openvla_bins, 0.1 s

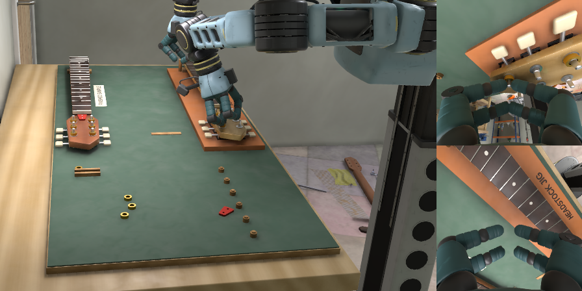R -95 -218 1666, -7 91 40, 84 27 -47, 13, tips 19 -15 109, 19 15 109, -19 14 109, -19 -14 109. L 32 -46 1399, 37 89 28, 25 -38 89, 4, tips 19 10 109, 19 -10 109, -19 -6 107, -19 6 107. Base. Camera 574, 7 -91 -40

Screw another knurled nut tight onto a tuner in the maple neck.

128 128 128 128 128 128 30 128 128 128 128 128 128 128 128 128 128 128 128 125 129 125 125 169 146 1 128 128 128 128 128 128 128 128 128 128 128 128 128 128 128
